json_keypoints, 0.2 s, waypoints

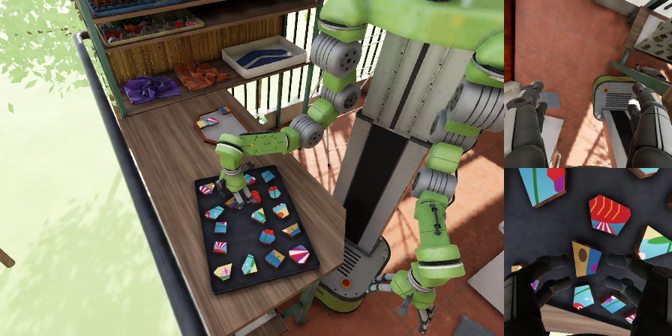R 438 -298 33, 0 0 -100, 9 100 0, 49, tips 18 -32 131, 18 32 131, -18 32 131, -18 -32 131. L 396 291 39, 0 0 -100, 0 -100 0, 126, tips 18 74 147, 18 -74 147, -18 -74 147, -18 74 147. Base. Camera 875 202 872, -51 -48 -72, -68 73 -1
{"right": {"points": [438.1, -297.9, 153.2, 435.4, -332.2, 33.3, 441.5, -263.9, 33.2], "thumb": [18.1, -32.4, 131.2], "index": [18.4, 32.1, 131.2], "middle": [-18.4, 32.1, 130.9], "ring": [-18.4, -32.0, 130.7]}, "left": {"points": [396.2, 290.5, 158.9, 395.9, 217.6, 38.9, 396.1, 363.7, 39.0], "thumb": [18.4, 74.0, 146.6], "index": [18.4, -74.1, 146.5], "middle": [-18.4, -74.1, 146.5], "ring": [-18.4, 74.1, 146.5]}, "base": [0.0, 0.0, 0.000]}

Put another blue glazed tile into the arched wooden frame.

{"right": {"points": [436.5, -299.0, 141.2, 434.6, -332.8, 21.1, 440.0, -264.6, 21.3], "thumb": [18.1, -32.5, 131.3], "index": [18.4, 32.7, 131.2], "middle": [-18.4, 32.6, 131.0], "ring": [-18.4, -31.8, 130.8]}, "left": {"points": [396.0, 289.7, 159.3, 395.8, 216.7, 39.3, 395.9, 362.8, 39.3]}, "base": [-0.4, -0.4, 0.000]}
